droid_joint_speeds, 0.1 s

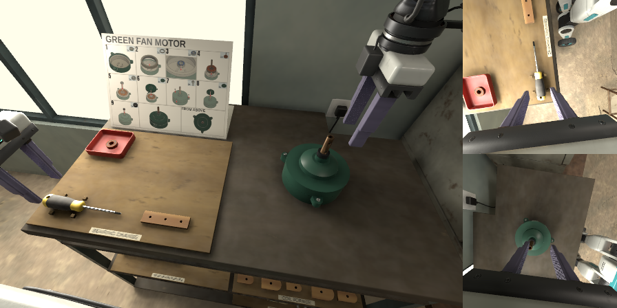R joints 108 30 -99 81 -75 92 138, 524 -159 231, 0 0 -100, -100 -5 0, 56. L joints -24 74 31 111 -102 100 -74, 328 496 106, 0 0 -100, -100 -5 0, 56. Torso joints 368. Base. Head 12 49. Camera 147 17 534, 64 14 -75, 21 -98 0

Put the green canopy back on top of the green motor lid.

[0.15, 0.74, 0.02, 0.91, 0.01, 0.07, 0.18, 0.56, 0.00, 0.00, 0.00, -0.01, 0.00, 0.00, -0.01, 0.56, 0.000, 0.000, 0.000, 0.00, 0.00, 0.00]
